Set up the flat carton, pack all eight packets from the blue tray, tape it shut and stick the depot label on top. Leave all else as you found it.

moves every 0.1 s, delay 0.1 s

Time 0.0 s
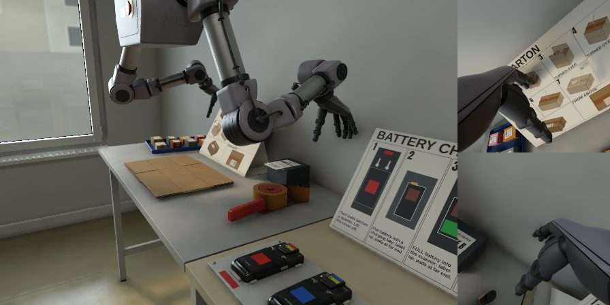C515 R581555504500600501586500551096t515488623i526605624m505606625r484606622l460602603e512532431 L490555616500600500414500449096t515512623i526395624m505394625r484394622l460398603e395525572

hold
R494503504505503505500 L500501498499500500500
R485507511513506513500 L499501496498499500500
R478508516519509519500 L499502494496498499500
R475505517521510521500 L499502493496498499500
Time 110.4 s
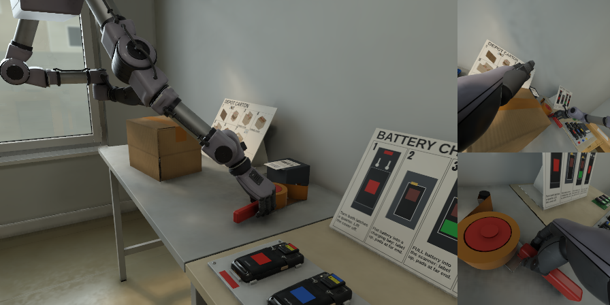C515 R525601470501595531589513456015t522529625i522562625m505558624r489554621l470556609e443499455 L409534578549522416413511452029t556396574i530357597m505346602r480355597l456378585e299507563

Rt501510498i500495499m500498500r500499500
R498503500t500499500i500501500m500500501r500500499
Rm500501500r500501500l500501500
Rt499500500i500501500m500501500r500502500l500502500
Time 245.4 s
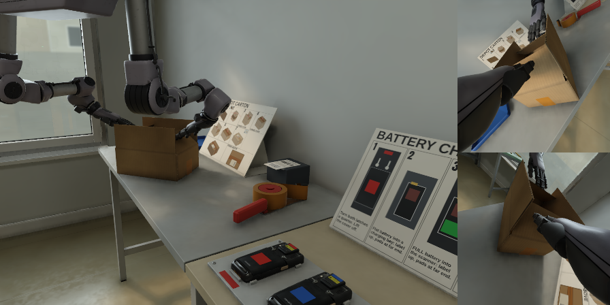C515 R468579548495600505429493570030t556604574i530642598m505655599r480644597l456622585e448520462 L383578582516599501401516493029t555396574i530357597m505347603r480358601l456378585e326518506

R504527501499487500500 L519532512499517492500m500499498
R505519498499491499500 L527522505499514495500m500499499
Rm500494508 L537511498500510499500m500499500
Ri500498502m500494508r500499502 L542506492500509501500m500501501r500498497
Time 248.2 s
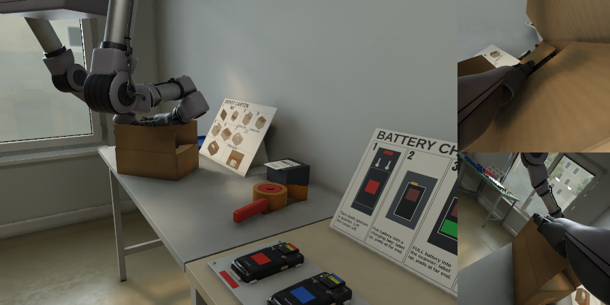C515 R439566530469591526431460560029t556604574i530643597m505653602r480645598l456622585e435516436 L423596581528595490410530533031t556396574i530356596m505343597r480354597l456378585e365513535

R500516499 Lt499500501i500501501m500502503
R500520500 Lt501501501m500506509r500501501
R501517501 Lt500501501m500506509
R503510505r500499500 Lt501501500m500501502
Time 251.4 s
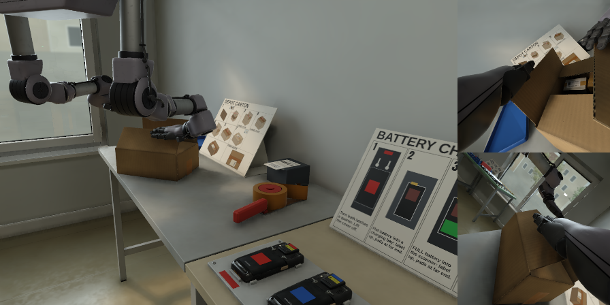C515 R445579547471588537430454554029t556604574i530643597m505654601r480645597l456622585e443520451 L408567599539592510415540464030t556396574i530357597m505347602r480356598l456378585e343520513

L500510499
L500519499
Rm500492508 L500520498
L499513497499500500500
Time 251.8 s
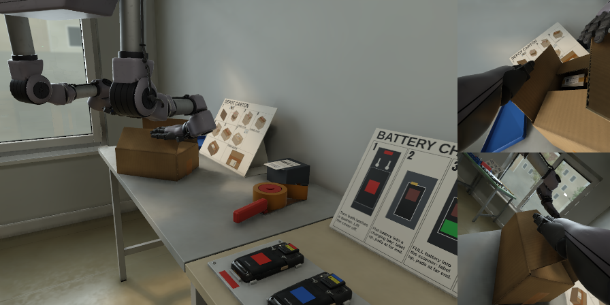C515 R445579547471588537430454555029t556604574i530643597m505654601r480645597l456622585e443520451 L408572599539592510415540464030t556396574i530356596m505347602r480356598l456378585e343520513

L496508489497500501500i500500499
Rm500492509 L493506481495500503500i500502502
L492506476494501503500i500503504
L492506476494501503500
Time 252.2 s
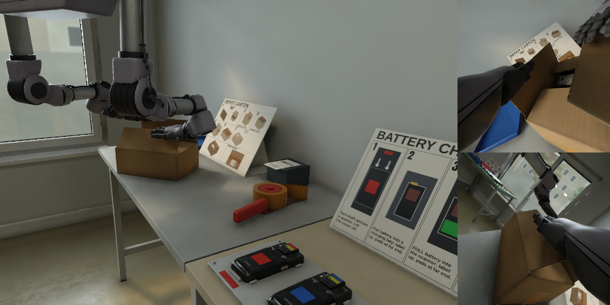C515 R445579547471588537430454555029t556604574i530643597m505654602r480645598l456622585e443520451 L406574595538592506415538463032t556396574i531352590m505347602r480356598l456378585e342520511

L492508477494501503500i499505507
L492510477494500504500i499506507
Rm500492508 L492512477494501504500i499506508
R500505498 L492514478494501504500i499508510
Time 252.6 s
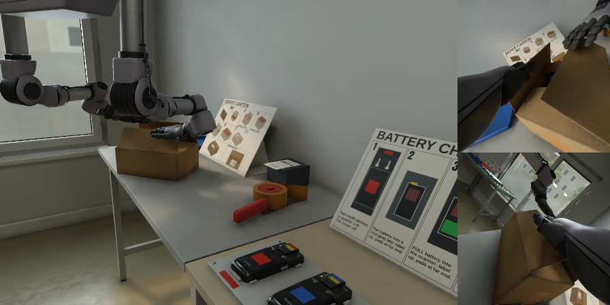C515 R445579547471588537430454555029t556604574i530643597m505653602r480644598l456622585e443520451 L404575587537593500415533460032t556396574i531352590m505346602r480356598l456378585e340520506

R501508501500500498500 L493516480494501504500i499509511
R503511504502500497500 L493517481494500504500
R504515508504501496500 L494518483i499509511
R504519510504501496500 L494518485i499509510
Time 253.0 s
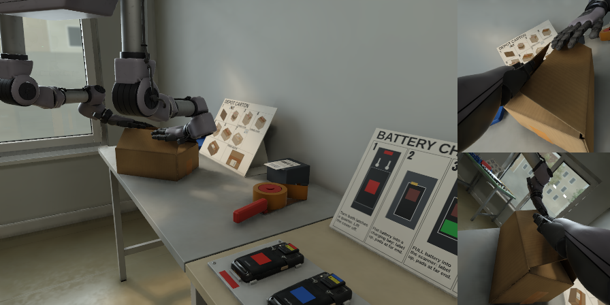C515 R445581549472587540429453553029t556604574i530643597m505653602r480644598l456622585e444520453 L401580580534594493414528458030t556396574i531355594m505347602r480356598l456378585e339520502

R504520510 L495519488502501501500t499499500i499509510
R504519507r500497502 L496522490505501500500t501500500i499510511
R502518503495500500500 L497526493510501498500t501500500
R501517500490500502500r500499500 L498527496513501497500
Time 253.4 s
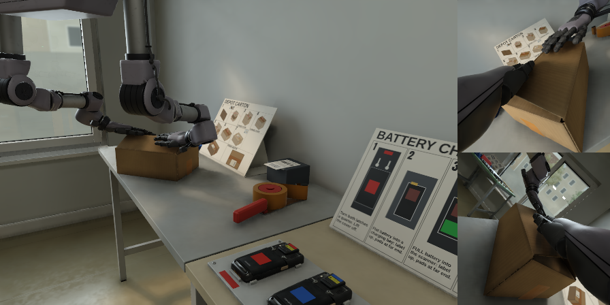C515 R447588554474586543429452552029t556604574i530643597m505653602r480642600l456622585e446520458 L400587577536593497414532460029t556396574i530357598m505347602r480356598l456378585e338520499

R500517498486500503500m500493507r500501500 L498526499514500497500i499508508
R500514496486500503500 L499524500513500497500t501501500
R500500494490500502500r500501499 L499517500509500498500i499507507
R501484493r500501498 Lt501500500i499507507
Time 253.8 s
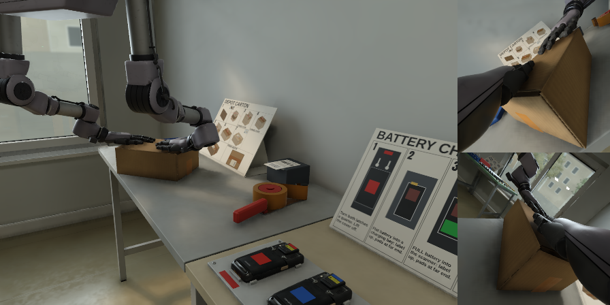C515 R447593553469591529431458559028t556604574i530643597m505652604r480643600l456622585e448520465 L401595578542589515417545467029t555396574i530358598m505346601r480355597l456378585e336520500

R506475484r500502498 Lt500500501i499507507
R511472475m500504496r500502498
R518471463m500506494 Lt501500500
R519473461m500506494 Lt502501500i499507507
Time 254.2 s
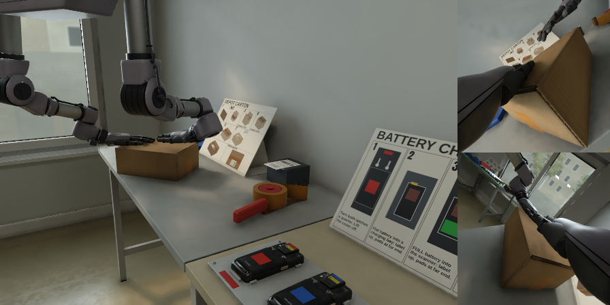C515 R450583546470591527431460560027t556604574i530643597m505649607r480645598l456622585e448520456 L401595578543589516418546467029t555396575i530357598m505346601r480355597l456378585e336520501

R513483472 Li499507506
R504493488 Lm500501501
Lt500501500
Lt499500500
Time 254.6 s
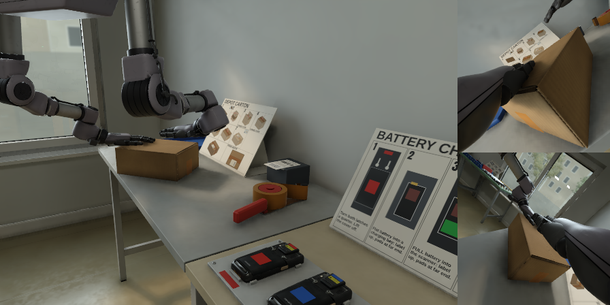C515 R455577537470591527431459560029t556604574i530643597m505653603r480645597l456622585e453519443 L401595578543589516417546467029t556396574i530358597m505346601r480355597l456378585e336520501

Li499506507r500501501
Lt503501500m500501502
R500501498
R499501497
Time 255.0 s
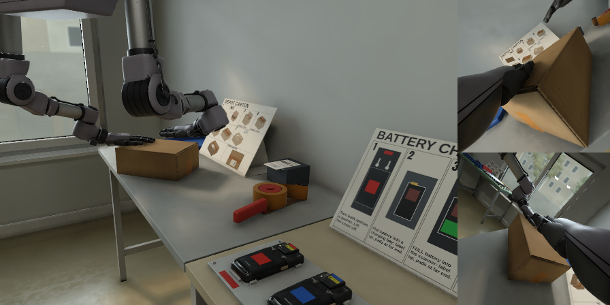C515 R455577537469591527431459560029t556604574i530643597m505653603r480645597l456622585e453519444 L401595578543589516417546467029t555396574i530357597m505346601r480355597l456378585e336520501

Lm500502502
Lt502500500m500503503r500502502
hold
Lt500499500i499506506m500501501
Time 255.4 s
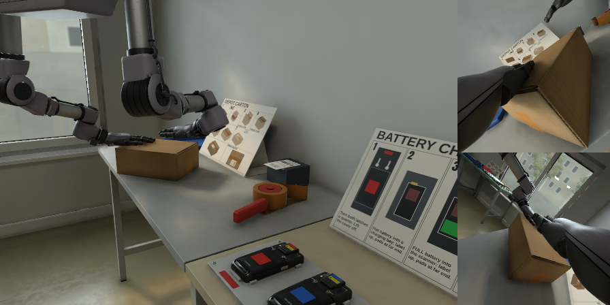C515 R454577536469591527431459560029t556604574i530643597m505653603r480645597l456622585e453519443 L401595578543589516417546467029t556396574i530357598m505346602r480355597l456378585e336520501

Rt503498501i500499502 Lt501500500
Rt519481512i499491511m500494506r500498502 Lm500502501
Rt521453530i497478520m500479516r501489511l501497504 Lt501501500m500502502
Rt500424544i496468523m500464520r503475519l502492509
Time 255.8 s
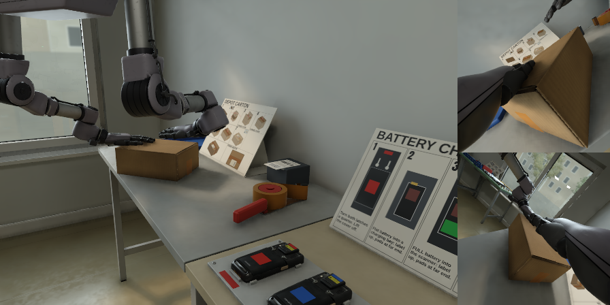C515 R454577536469591527431459560034t567595580i530639603m505650606r480644599l456622585e453519443 L401595578543589516417546467029t557396574i530357597m505346601r480355597l456378585e336520501

Rt457409540i497477515m500466515r503469520l503485515 Lt500500501m500503503
R500500499t445428523i498482509m500477508r502479512l504484514 Lt500500501m500502502
Rt458458506i499492504m500487503r502484506 Lr500502502
Rt477480497m500493501 Li499505506m500503503
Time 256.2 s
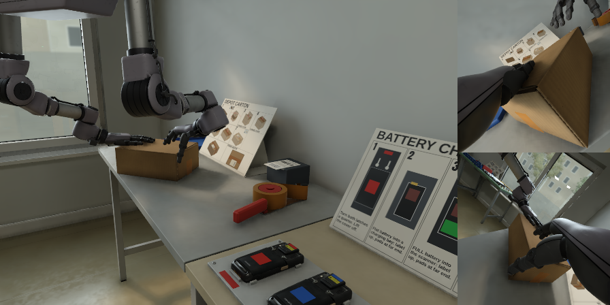C515 R454577536469591527431459560095t531500626i526609623m505612625r483613620l459606601e453519443 L401595578543589516417546467029t556396574i530357597m505347601r480355597l456378585e336520501

Rt489492498l501498501 Lt501501500r500502503
R509498504496505501500t493503500i500498501m500495500r500495501l501497502 Lm500503504
R527493511489514502500t497509501i500495501m500493500r501493500l501495503 Lt499500500i499505505m500503504
R542488515485521503500t499513501i499492500m500490500r501490500l502493504
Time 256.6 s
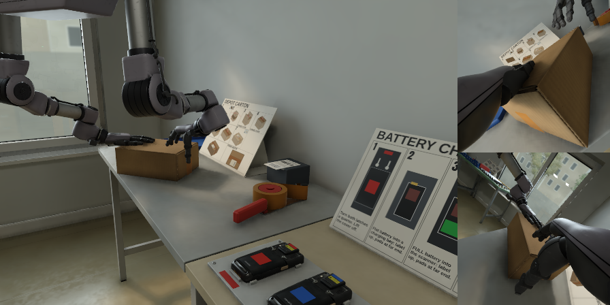C515 R457577537470592525434461564096t516491624i526603625m505605625r484604622l460601603e453519443 L401595578543589516417546467029t555396574i530357598m505347602r480355598l456378585e336520501

R545487514483524503500t500511500i499490500m500489500r501490500l502492504 Lt501500500m500502503r500501501
R544489509483525504500t500507500i499490499m500489500r501490500l502492503
R542490506484526504500i499490500m500489500r501489500l502491503 Lt499500500
R541492500484525504500t500501498i499490500m500489500r501489500l502491502 Lt500500501m500501501
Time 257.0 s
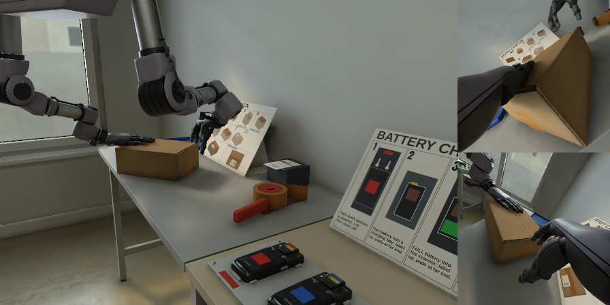C515 R475572542471595512462477590071t515504626i524591625m505591625r485592622l463591608e461518446 L401595578543589516417546467029t556396574i530357597m505346602r480355597l456378585e336520501

R540493498484525504500t500504499i499489500m500489500r501489500l502492501
R539495494484526503500t500508500i500495500m500495500r500495500 Lt501500500r500502502
R537496490484526503500t500510500i500495500m500495500r500495500l501496500
R534498487485526503500t500504500m500499500l501496500 Lm500502502
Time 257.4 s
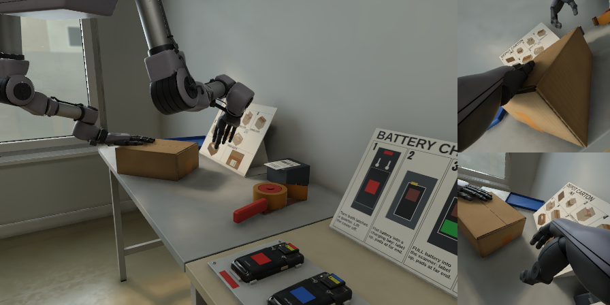C515 R491569541468595502498497600056t515509624i523580625m505580625r486580622l465582610e469516446 L401595578543589516418546467030t556396574i530357597m505346601r480355597l456378585e336520501

R535499484485526503500t500513499i499491499m500495499 Lt501500500
R533501481486527503500t499500500i500499500m500498500l500499500
R531502479486526502500t499500500i500500501m500499500l500499500 Lm500503503
R528503477486526501500t500498500i500503500
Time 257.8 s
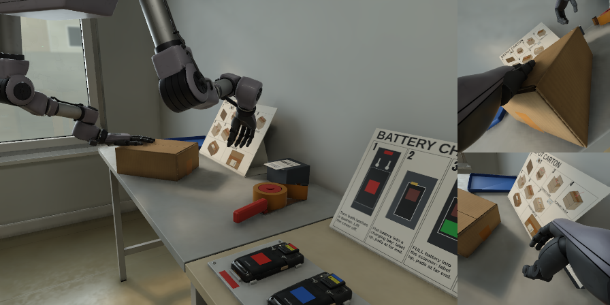C515 R505568534463593496534518592043t515517624i523575625m505577625r486578622l465579610e475514443 L401595578543589517418546467030t558397574i530357597m505346601r480355597l456378585e336520501

R528504475487527500500i500501500 Li499505505
R527505472487528500500 Lt499500501
R525505471488527500500 Lt499500501r500502503
R524505470488528499500
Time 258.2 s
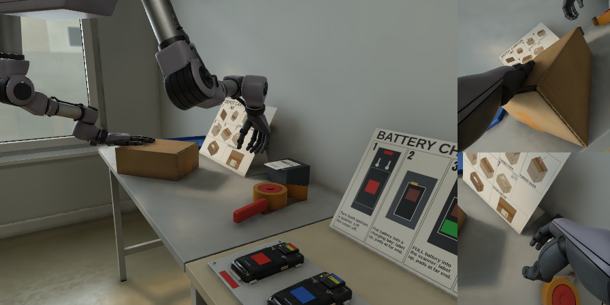C515 R517570524460591494565533569046t515516624i523577625m505577625r486578622l465578610e479512440 L401595578543589516417546467029t557396574i530357597m505347602r480355597l456378585e336520501

R522506468488528498500 Lt498500500
R520507467489528497500 Lr500502502
R519506466489528496500 Lt499500500
R518506464490528496500 Lt499500500
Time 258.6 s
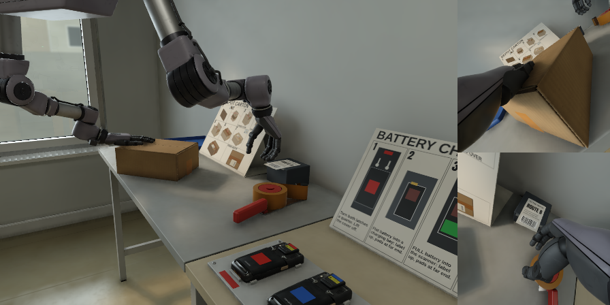C515 R526572512460592496586539533046t515516624i523577625m505577625r486578622l465578610e481510435 L401595578543589516417546467029t554396574i530357597m505347602r480355598l456378585e336520501

R516506464491528495500 Lr500502501
R513506463491528494500 Lr500502502
R511506462491529494500
R510506460492529493500 Lt501500500r501503503
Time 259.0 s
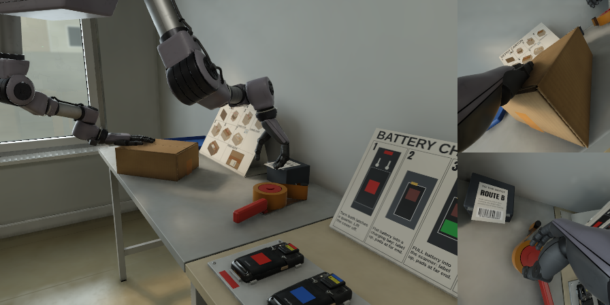C515 R532574498466594499594534491046t515516624i523577625m505577625r486578622l465578610e482508431 L401595578543589516417546467029t553396574i530357597m505347602r480355597l456378585e336520501

R508507460493528492500 Lr500502502
R504507461494527491500
R502506460494527491500 Lt501500500i499504505m500503503r501503503
R499506459494527490500 Lt501500500
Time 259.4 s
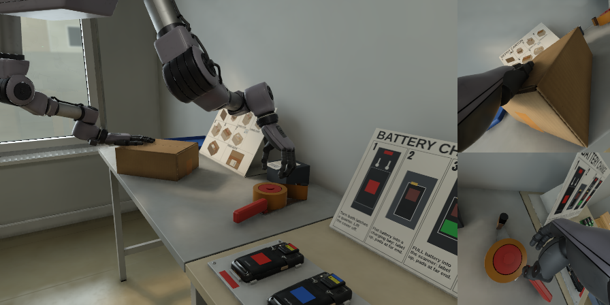C515 R536577482477597502585521452046t515516624i523577625m505577625r486578622l465578610e481506426 L401595578543589516417546467029t554396574i530357597m505347602r480355597l456378585e336520501

R497506459494528489500 Lt502501500
R494507460495527489500 Lm500503504r501502503
R492507462496525490500 Lt501501500m500503505
R492506469497520492500 Li500504504
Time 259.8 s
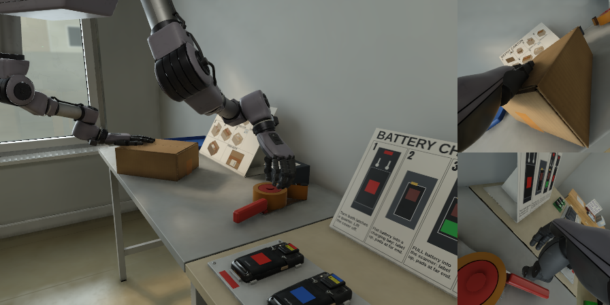C515 R535579466493600501563506422046t515516624i523577625m505577625r486578622l465578610e478505421 L401595578543589516417546467029t554396574i530357597m505347602r480355597l456378585e336520501

R495503483498510496500 Lt501500500m500503504
Lm500505506
Lm500506507
R500500500500500500500 Lt501501500m500503503
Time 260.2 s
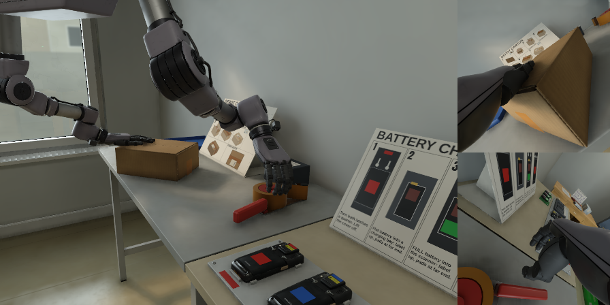C515 R534580459498600500552501414046t515516624i523577625m505577625r486578622l465578610e476504418 L401595578543589517417546467029t555396574i530357597m505347602r480355597l456378585e336520501

Lm500507507
Lm500503502
Lt501500501m500502501
Lt502501501m500501500
Lt501500500i500502503m500502500
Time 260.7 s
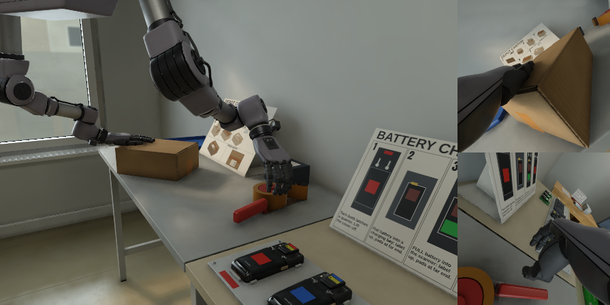C515 R534580460498600500552501414046t515516624i523577625m505577625r486578622l465578610e476504418 L401595578543589517418546468028t555396574i530358598m505348604r480356598l456378585e336520501

L501507497499501503500t501501500m500502500 B499501502
L507507498499502503500m500506504 B498503506
L513506498499503503500t500501500i499505505m500503502 B496505511
L518507497499503503500t503501500i499506506m500500499 B495507515
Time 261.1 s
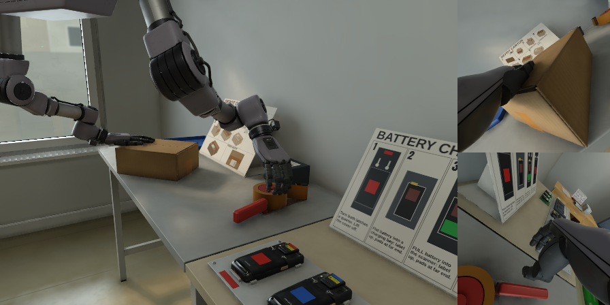C515 R533580460498600500552501415046t515516624i523577625m505577625r486578622l465578610e476504419 L401595578543589516417546468029t555396574i530357597m505347601r480355598l456378585e336520501

L522507497500504502500t504502500i499505505 B493509518
L525507497500504502500t504501500i500502502m500499499 B492510520
L527507497500504503500t502501500i500503502m500501503 B492511521
L527507497499504503500m500500502 B492510522
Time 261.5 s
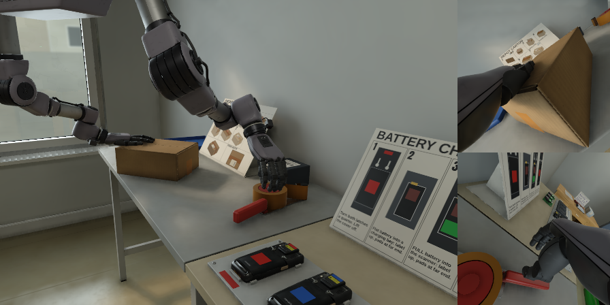C515 R530580466498600500556501417046t515516624i523577625m505577625r486578622l465578610e474504422 L401595578543589516417546468029t555397574i530357597m505347600r480355598l456378585e338520500

L526506497499505502500t499500500m500498498 B492510522
L524506497500505502500i500504504m500501502 B492510521
L520507497500504502500 B494509517
L515506497 B495507514
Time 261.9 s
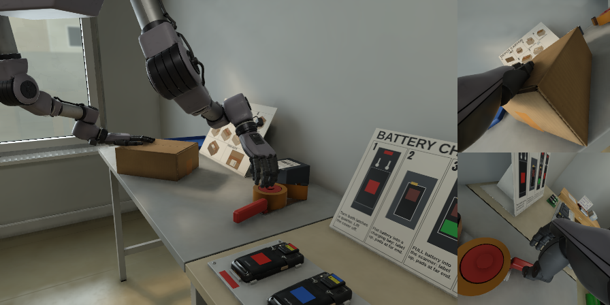C515 R525580473498600500561501421046t515516624i523577625m505577625r486578622l465578610e472504426 L401595578542589516417545467030t554396574i530357596m505345600r480355597l456378585e340520499

L510506497500502502500 B496505510
L505507497m500501501 B498503506
Lt501500500
hold
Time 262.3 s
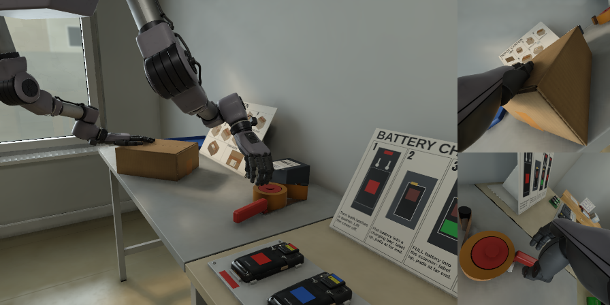C515 R522580477498600500564501423046t515516624i523577625m505577625r486578622l465578610e471504428 L401595578542589516417545467030t553396574i530357596m505345601r480355597l456378585e341519499

Lm500502502r501503503
Lt499500500
R499501499 Li500503505m500502503r501504504
Lt499500501m500502503
L497506496t500500501m500503503
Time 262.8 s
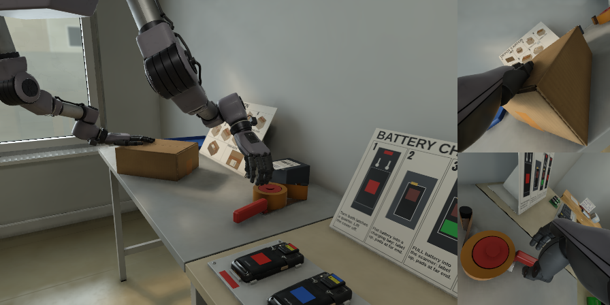C515 R522580477498600500564501423046t515516624i523577625m505577625r486578622l465578610e471504428 L401595578542589517417545467030t553396574i530356596m505346601r480355597l456378585e341519499

Li500502503
Lt499500500i500503503r501504504
Lt498499500i500503504
R500502498 L499500499500500500500i500503503r501504505
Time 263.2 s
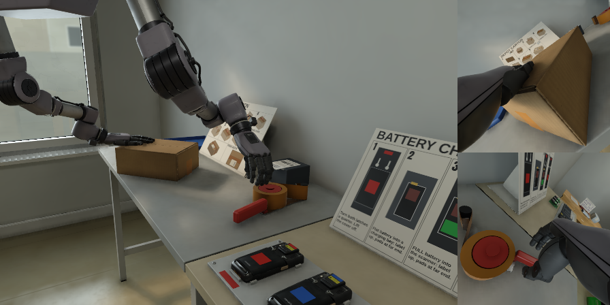C515 R522581477498600500564501423046t515516624i523577625m505577625r486578622l465578610e471504428 L401595578542589517417545467029t553396574i530356597m505346601r480356597l456378585e341519499

R503516492500496499500 Li500503504m500503503r501503504
R507532486500492499500 Lt497499500i500501501
R506538487500492499500 Lt498500500i500502502
R504533492500494499500 Li500501501
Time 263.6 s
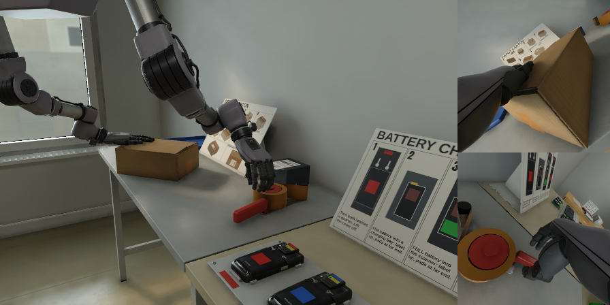C515 R524587474499600500568501426046t515516624i523577625m505577625r486578622l465578610e469505428 L401594578543589517418546467027t553395574i530357598m505348603r480357599l456378585e341520499

R501529497 Lt498500500i500502501r500501501
R500526498 L499504499t499500500
R499518499
Li500503502m500501502r501500500
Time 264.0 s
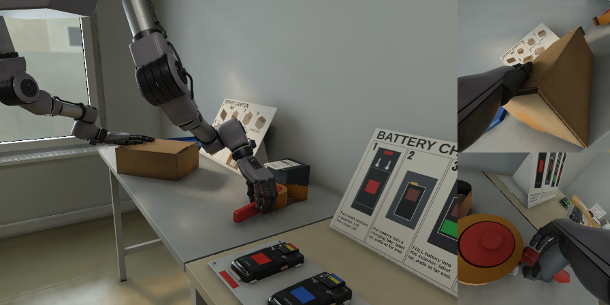C515 R525599472499600499572500430046t515516624i523577625m505577625r486578622l465578610e464509433 L401594578543589517418546467027t551395574i530357597m505348603r480357599l456378585e341519499

Lt500500501i500502502
Lm500500501
Rt500501500i500499500m500499500r500498500 Li500500501m500499500r500499500
Rt500505500i500495500m500495500r500495500l501497500 Lt499500500i500501502
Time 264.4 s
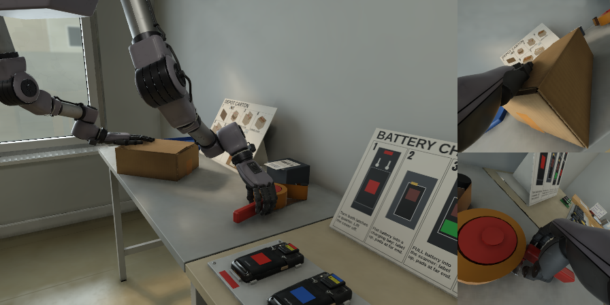C515 R525601472500600500571500430046t515516624i523577625m505577625r486578622l465578610e464510434 L401594578543589517418546467028t552395575i530357597m505347603r480356599l456378585e341519499

Lm500499499
Ri500495500m500495500r500495500l501496500 Li500503504m500501500r501502501
Rt500503500i500495500m500495500r500495500l501496500 Lm500500499r501502502
Rt500503500i500495500m500495500r500495500l501496500 Lm500499499r501501500
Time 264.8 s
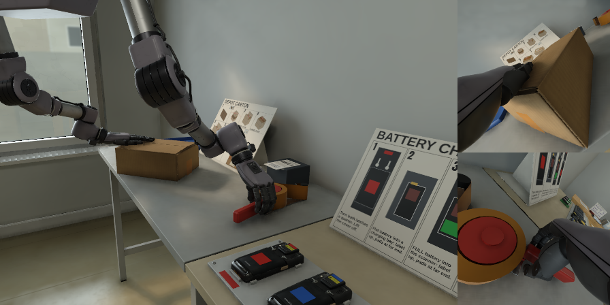C515 R525601472500600500571500430036t515521624i523572625m505572625r487573622l466575610e464510434 L401594578543589517418546467029t551395575i530356596m505346602r480356598l456378585e341519499

Rt500503500i500495500m500495500r500495500l501496500 Lt500499499i500503504m500501500r500499499
Rt500503500i500495500m500495500r500495500l501496500 Lm500501501
Rt500504500i500495500m500495500r500495500l501495500 Li500502502
Ri499495500m500495500r500495500l501495500 Li500503503
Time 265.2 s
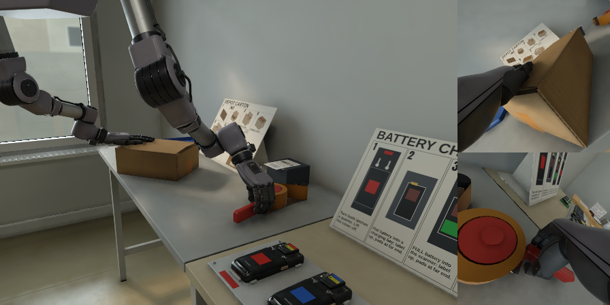C515 R525601472500600500571500430027t515524624i522566625m505566625r487567622l467570610e464510434 L401594578543589517418546467028t552395574i530356596m505347601r480355597l456378585e341519499

Rt500504500i499494500m500501500r500495500l501495500
Rt500504500i499494500m500502500r500495500l501494500 Lt498500500i500503503
Rt500504500i500499500r500494500l501494500 Lt498500501i500502501
Rt501510498i500494498m500496499r500498499l501494500 Lt500501501i500502501
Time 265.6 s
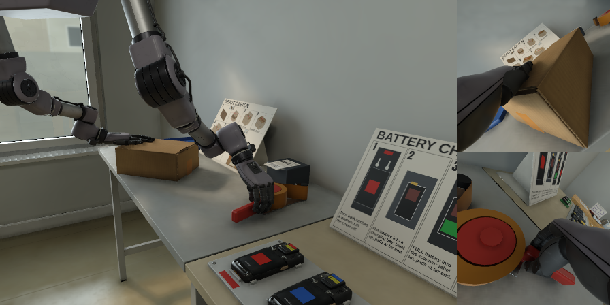C515 R525601472500600500571500430021t515527624i522561626m505565625r488561622l468563610e464510434 L401594578543589517418547467027t551394574i530358598m505347602r480355597l456378585e340519499

Rt502522493i499488495m500492498r500496498 Li500501500
Rt504533486i499482492m500489496r500494498l500496499 Li500501500
Rr500495498 Li500501499
Rt503533486i498481493m500492497l500496499 Li500500498
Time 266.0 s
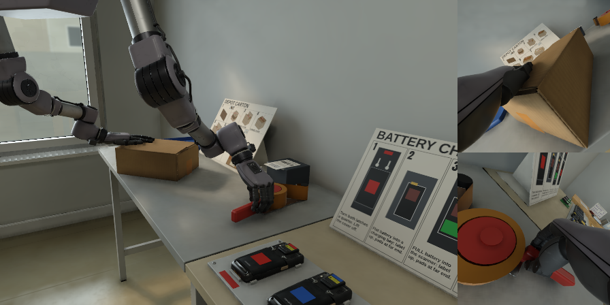C515 R525601472500600500572500430016t515529624i522560625m505561624r488560622l469559610e464510434 L401594578543589517418546467028t551395574i530358599m505347602r480355597l456378585e341519499

Rr500495498l500498499 Li500499497
Rr500496499 Li500498496
Ri498480492 Li500497495
Rl499499500 Li500497494
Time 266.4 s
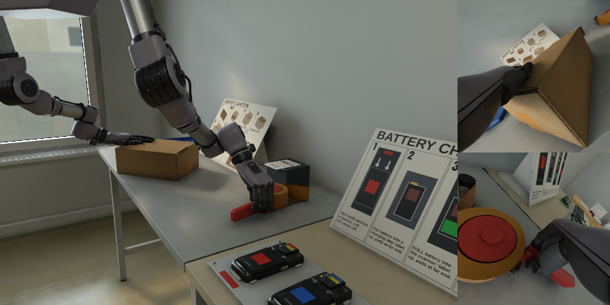C515 R525601472500600500572500430016t516529624i522560626m505560624r488560622l470558609e464510434 L401594578543589517418546467028t551395574i530357598m505347602r480355597l456378585e341519499

Li500497493
R501500500
Li500497493
Lt500499500i500498495r500501501
